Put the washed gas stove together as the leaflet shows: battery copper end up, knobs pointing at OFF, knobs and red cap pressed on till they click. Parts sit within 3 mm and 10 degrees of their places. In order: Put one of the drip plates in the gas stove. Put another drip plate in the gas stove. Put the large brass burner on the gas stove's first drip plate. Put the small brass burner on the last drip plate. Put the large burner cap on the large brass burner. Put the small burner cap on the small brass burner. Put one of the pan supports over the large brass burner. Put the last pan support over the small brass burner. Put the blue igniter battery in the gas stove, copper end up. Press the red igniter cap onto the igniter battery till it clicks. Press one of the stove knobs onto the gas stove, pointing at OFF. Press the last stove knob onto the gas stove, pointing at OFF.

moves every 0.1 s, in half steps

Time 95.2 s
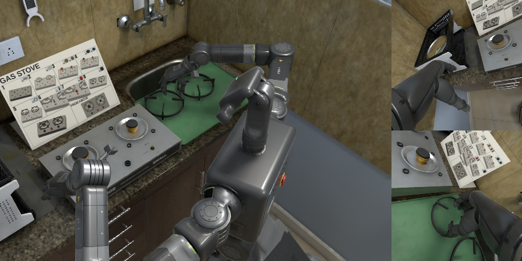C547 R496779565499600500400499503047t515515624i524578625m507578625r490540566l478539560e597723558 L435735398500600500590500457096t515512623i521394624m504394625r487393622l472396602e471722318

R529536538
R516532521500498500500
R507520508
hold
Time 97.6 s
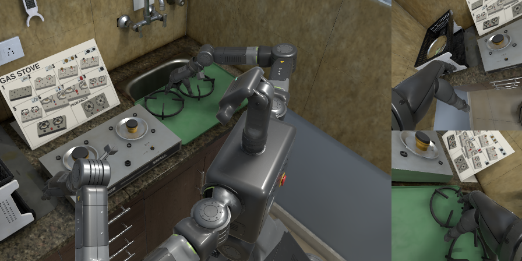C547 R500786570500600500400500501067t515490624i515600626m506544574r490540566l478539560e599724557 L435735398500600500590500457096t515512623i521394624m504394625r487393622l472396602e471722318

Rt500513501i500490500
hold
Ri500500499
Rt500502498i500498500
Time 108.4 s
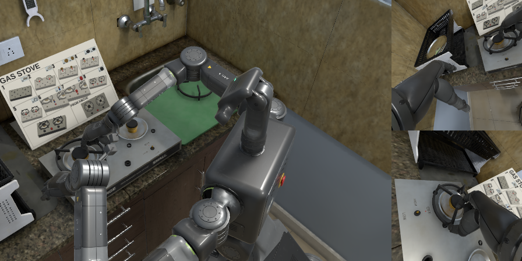C547 R431777476497600498400497501033t514514624i514580626m506545563r490543556l478541551e514717532 L435736398500600500590500457096t515512623i521394624m504394625r487393622l472396602e471722318

Rt500499500i499501500
R502494500t500499500i500502500
R504488502t500498500i500502500
R509468507t500492500i500507500m500499504r500498502l500499502
R516450519500498500500t501491500i501508500m500498507r500498506l500498505
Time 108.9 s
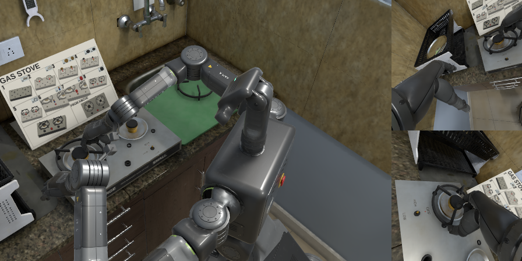C547 R432775476496600498400496501036t514512624i514582626m506545563r490543556l478541551e514716533 L435736398500600500590500457096t515512623i521394624m504394625r487393622l472396602e471722318

R536452545t501494500i501505500m500499509r500500505l500499504
R558470572500496500500r500499503e565482559
R569486589500496498500m500501504r500500502l501499503e579490566
R571496591500496498500m500500503r500500502e585496562
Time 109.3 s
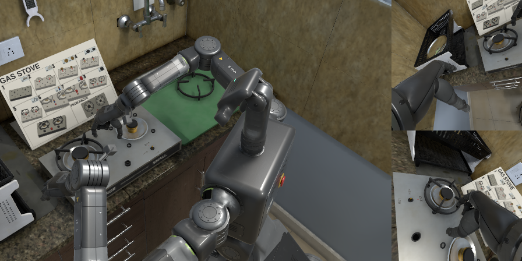C547 R442767489496600498400496498046t515505624i515588626m506543572r490541562l478540556e527712544 L435736398500600500590500457096t515512623i521394624m504394625r487393622l472396602e471722318

R571504589500496498500m500500502r500500502l501499503
R571508587500496498500r500500502
R571508589502496498500r500500502
R569506591502496500500r500500502l500500501
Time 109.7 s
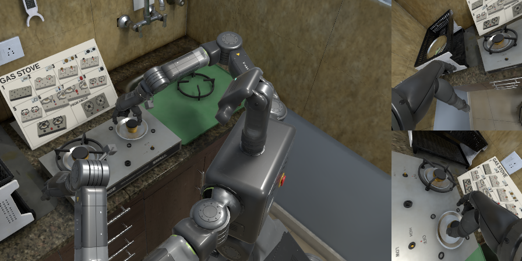C547 R455768506497600498400497496046t515505624i515588626m506543574r490541564l479539559e547714555 L435736398500600500590500457096t515512623i521394624m504394625r487393622l472396602e471722318

R569508591500496500500e603508530
R571508591500496498500r500499501
R571508589500496498500
R569508589500496498500
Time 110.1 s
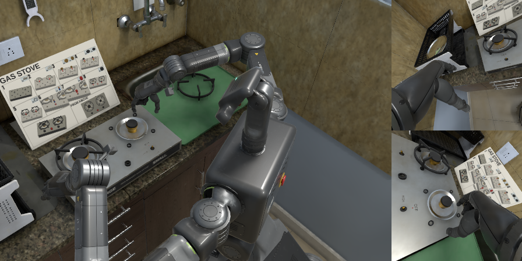C547 R472770527498600499400497493046t515505624i515588626m506543574r490540566l479539559e569717560 L435735398500600500590500457096t515512623i521394624m504394625r487393622l472396602e471722318

R569508589500496498500
R569508591500496498500
R569508591500496498500
R569506589502496500500
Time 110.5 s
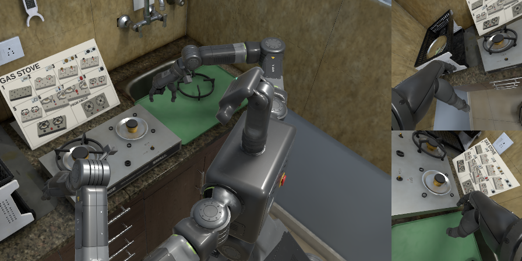C547 R485772544498600499401498490046t515505624i515588626m506543574r490540566l479539559e588721559 L435735398500600500590500457096t515512623i521394624m504394625r487393622l472396602e471722318

R569508587502496500500
R569508589500496498500
R567508589500496498500
R567508589502496498500
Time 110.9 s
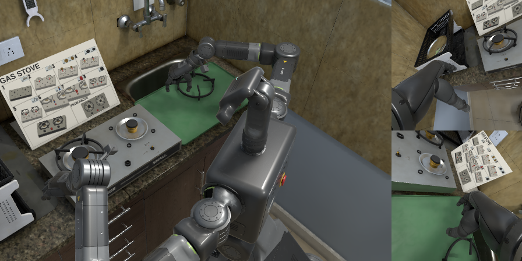C547 R501774565499600499401498487046t515505624i515588626m506543574r490540566l479539559e601723556 L435735398500600500590500457096t515512623i521394624m504394625r487393622l472396602e471722318

R567508589502496498500
R567508589500496500500
R567508587500496500500
R567508587502496498500
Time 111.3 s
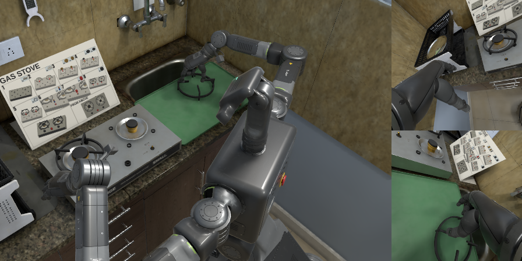C547 R516776584499600499401499484046t515505624i515588626m506543574r490540566l479539559e607724554 L435735398500600500590500457096t515512623i521394624m504394625r487393622l472396602e471722318

R567512587502496498500
R565516585502496498500
R556524574502496498500
R543528559
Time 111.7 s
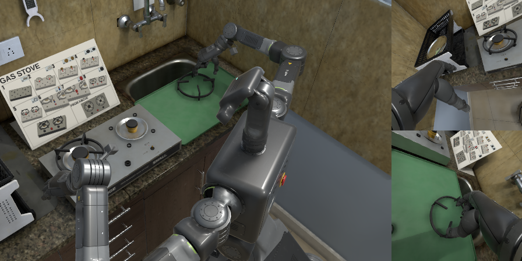C547 R530780602500600500402500481046t515505624i515588626m506543574r490540566l479539559e606724555 L435735398500600500590500457096t515512623i521394624m504394625r487393622l472396602e471722318

R529532538500498500500
R516530519502498500500
R504518506
R500504500
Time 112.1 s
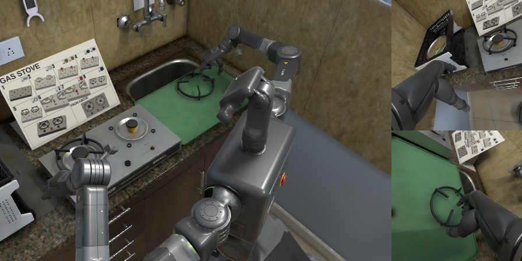C547 R534786607500600500402500480046t515505624i515588626m506543574r490540566l479539559e603725556 L435735399500600500590500457096t515512623i521394624m504394625r487393622l472396602e471722318

hold
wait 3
R496498498
R496498496
hold
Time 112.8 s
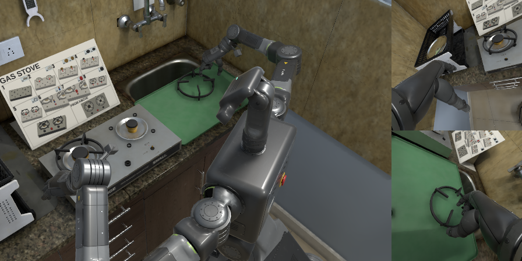C547 R534786607500600500402500480046t515505624i515588626m506543574r490540566l479539559e603725556 L435735399500600500590500457096t515512623i521394624m504394625r487393622l472396602e471722318

hold
R498516500
R498532500
R498532498
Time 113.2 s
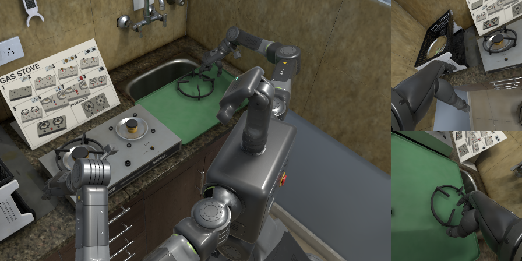C547 R534789607500600500402500480046t515505624i515588626m506543574r490540566l479539559e602725556 L435735398500600500590500457096t515512623i521394624m504394625r487393622l472396602e471722318

R500524498
R500512498
hold
hold
Rt500502500i500499500
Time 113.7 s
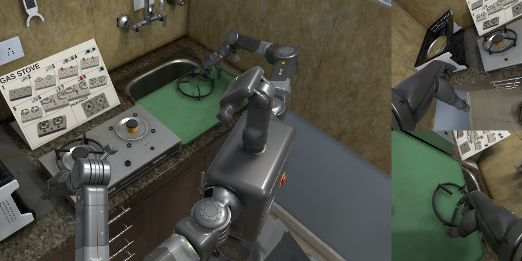C547 R534793607500600500402500480045t515506624i515588626m506543574r490540566l479539559e601726556 L435735398500600500590500457096t515512623i521394624m504394625r487393622l472396602e471722318

Rt500504500i500497500
Rt500504500
Rt500504500i500497500
Rt500504500i500496500
hold
Rt500504500i500496500
Ri500496500
Rt500503500i500496500
Rt500499500i500495500
